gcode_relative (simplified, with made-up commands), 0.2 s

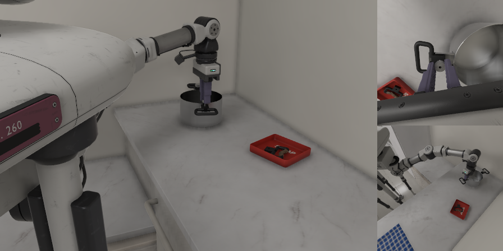R 893 -97 118, 0 -1 -100, 77 64 -1, 19. Base. Camera -207 -430 518, 86 31 -40, 34 -94 0

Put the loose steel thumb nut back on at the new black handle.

G91 G1 X0.5 Y0.7 Z1.0 A0.0 B0.0 C0.0 S9.4
